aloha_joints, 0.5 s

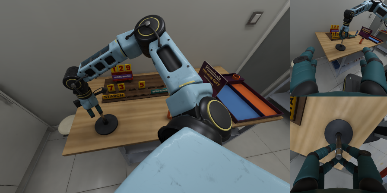R joints -63 147 50 98 -69 65 67, 489 -164 969, 0 0 -100, -97 26 0, 9, tips 19 -12 130, 19 13 131, -19 5 128, -19 -5 128. L joints 9 54 10 100 -53 83 -143, 455 262 1114, 19 -95 -26, -95 -24 18, 112, tips 19 66 131, 19 -66 131, -19 -66 131, -19 66 131. Torso joints 727. Base. Head -54 47. Camera 101 -64 1427, 40 -55 -73, -81 -59 0
[0.163, 0.950, 0.173, 1.752, -0.932, 1.450, -2.491, 1.00, 0.019, 0.066, 0.131, 0.019, -0.066, 0.131, -0.019, -0.066, 0.131, -0.019, 0.066, 0.131, -1.092, 2.559, 0.879, 1.713, -1.203, 1.133, 1.168, 0.08, 0.019, -0.012, 0.130, 0.019, 0.013, 0.131, -0.019, 0.005, 0.128, -0.019, -0.005, 0.128, 0.727, 0.000, 0.000, 0.000, -0.942, 0.822]

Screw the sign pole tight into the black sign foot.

[0.160, 0.949, 0.174, 1.751, -0.932, 1.451, -2.493, 1.00, 0.019, 0.066, 0.131, 0.019, -0.066, 0.131, -0.019, -0.066, 0.131, -0.019, 0.066, 0.131, -1.112, 2.558, 0.901, 1.693, -1.212, 1.153, 1.363, 0.00, 0.019, 0.013, 0.116, 0.019, -0.026, 0.103, -0.019, -0.023, 0.107, -0.019, 0.023, 0.107, 0.727, 0.000, 0.000, 0.000, -0.940, 0.822]
